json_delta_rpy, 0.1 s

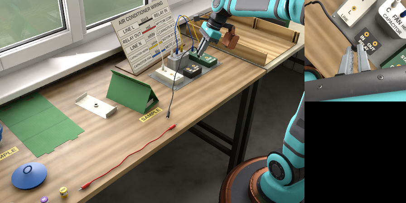R 572 -153 136, 25 31 -92, 77 -64 -1, 10. Base. Camera -52 1072 885, 47 -65 -60, -81 -58 0

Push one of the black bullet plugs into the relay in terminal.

{"arm": {"position": {"x": 2.9, "y": -3.0, "z": -9.9}, "rotation": {"roll": 2.1, "pitch": -2.0, "yaw": -0.9}, "grip": 0.00}}
